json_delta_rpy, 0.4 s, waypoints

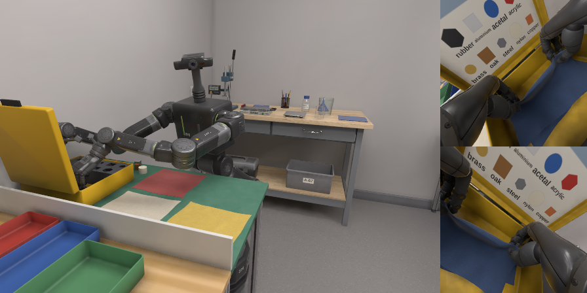R 725 -220 835, 7 3 -100, 93 36 7, 1, tips 16 44 122, 21 58 125, 5 60 124, -13 56 122, -27 57 109. L 667 -67 835, 7 -13 -99, -100 -5 -7, 0, tips 15 -38 125, 21 -53 126, 4 -52 126, -13 -47 121, -27 -49 109. Base. Camera 1084 974 1307, -74 -61 -29, -64 77 2

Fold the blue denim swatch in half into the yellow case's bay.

{"right": {"position": {"x": 14.6, "y": 5.5, "z": -16.4}, "rotation": {"roll": -0.1, "pitch": -0.1, "yaw": 0.0}, "grip": 0.00, "thumb": {"thumb_x": 1.0, "thumb_y": 12.0, "thumb_z": -5.0}, "index": {"index_x": -0.7, "index_y": -10.9, "index_z": -4.0}, "middle": {"middle_x": 0.1, "middle_y": -2.5, "middle_z": -1.0}, "ring": {"ring_x": 0.1, "ring_y": 0.3, "ring_z": -0.2}, "little": {"little_x": 0.1, "little_y": 0.0, "little_z": 0.0}}, "left": {"position": {"x": 15.1, "y": 5.5, "z": -17.5}, "rotation": {"roll": 0.0, "pitch": -0.1, "yaw": 0.0}, "thumb": {"thumb_x": 2.1, "thumb_y": -24.1, "thumb_z": -9.4}, "index": {"index_x": -1.2, "index_y": 14.8, "index_z": -5.8}, "middle": {"middle_x": 0.7, "middle_y": 7.4, "middle_z": -3.2}, "ring": {"ring_x": 0.0, "ring_y": -0.6, "ring_z": 0.4}, "little": {"little_x": 0.1, "little_y": 0.0, "little_z": 0.0}}}
